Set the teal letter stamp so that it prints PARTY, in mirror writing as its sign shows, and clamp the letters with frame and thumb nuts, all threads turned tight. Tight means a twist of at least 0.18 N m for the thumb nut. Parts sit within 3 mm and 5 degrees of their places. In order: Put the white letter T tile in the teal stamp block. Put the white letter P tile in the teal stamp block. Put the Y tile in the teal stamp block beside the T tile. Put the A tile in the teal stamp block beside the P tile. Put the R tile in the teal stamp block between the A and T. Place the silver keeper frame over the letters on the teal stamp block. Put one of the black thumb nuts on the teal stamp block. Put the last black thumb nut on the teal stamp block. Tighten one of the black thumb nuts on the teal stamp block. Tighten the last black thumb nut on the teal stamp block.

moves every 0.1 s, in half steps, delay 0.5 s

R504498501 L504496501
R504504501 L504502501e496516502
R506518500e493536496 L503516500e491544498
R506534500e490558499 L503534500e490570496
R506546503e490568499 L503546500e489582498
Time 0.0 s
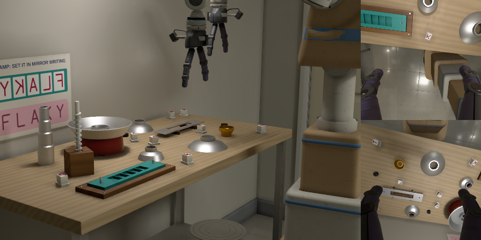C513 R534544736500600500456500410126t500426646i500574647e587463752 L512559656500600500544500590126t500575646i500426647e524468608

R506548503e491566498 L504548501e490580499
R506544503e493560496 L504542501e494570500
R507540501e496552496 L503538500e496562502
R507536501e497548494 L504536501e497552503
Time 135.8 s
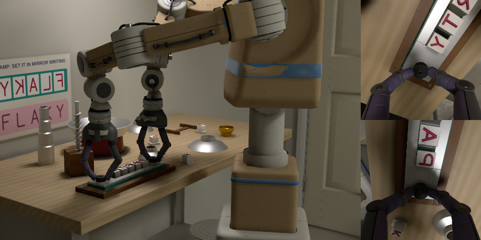C513 R481617649500600501414500551020t500481645i500518646e495510687 L448617602500600500600500491020t500518645i500481646e476527562

R503498500500610500500 L503496500500610500500e499478510
R503496500500610500500 L504496501500610500500
R503496500500610500500 L503496500500608500500
R503496500500608500500 L503496500500606500500
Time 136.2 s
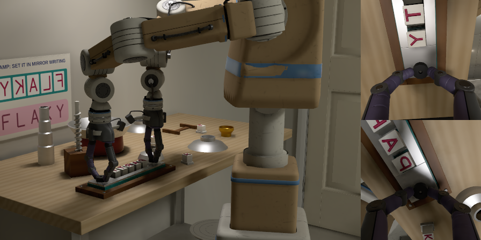C513 R481617650500600500474500597020t500481645i500518646e495515691 L448617602500600500566500425020t500518645i500481646e475523562

R503496500500608500500 L503496500500606500500e499476518
R503498500500610500500e503514503 L503496500500608500500
R501496501501610501500 L503496500500608500500e502494510
R501496501501610501500e500498497 L503496500500608500500
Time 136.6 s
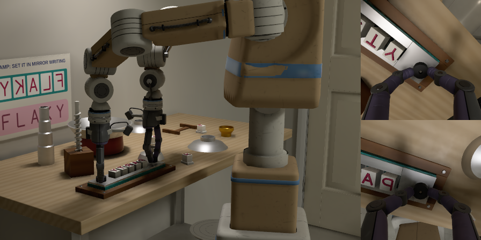C513 R481617649500600500559500581020t500481645i500518646e495521694 L448617602500600500484500401020t500518645i500482646e474518564

R503496500500608500500e499496499 L503496500500608500500e503504506
R503496500500610500500e500494500 L503496500500608500500e502508504
R504498501500610500500e500496500 L503496500500608500500
R504496501500608500500 L503496500501606501500e499498507
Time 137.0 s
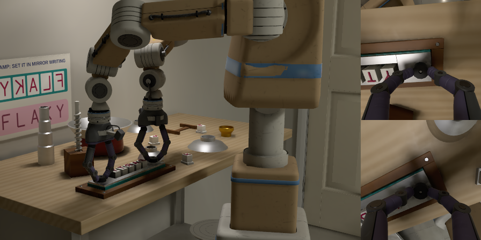C513 R481617649500600500597500525020t500481645i500518646e496525695 L448617602500600500426501433020t500518645i500482646e474514566

R504496501500610500500e501502499 L503496500501610501500e499502501
R501496501500610500500e500500497 L501496499500608500500e501508501
R501496501500608500500e498496496 L501496499499606501500
R501496501500610500500e500500500 L503496500500608500500e502502507
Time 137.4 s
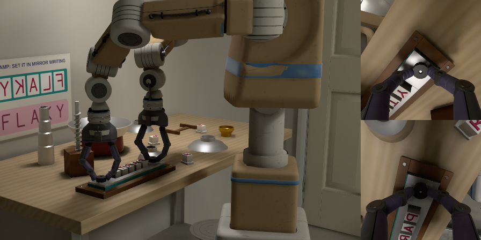C513 R481617649500600500586500449020t500481645i500518646e496524694 L448617602501600500400501504020t500518645i500482646e474514566

R503496503500608500500e500498500 L503496500500608500500e501506501
R504498501500610500500e500498500 L501496499500608500500e501510501
R504496501500610500500e501500499 L503496500500608500500e501504501
R504496501500612500500e501502499 L504496498500608500500e500500503
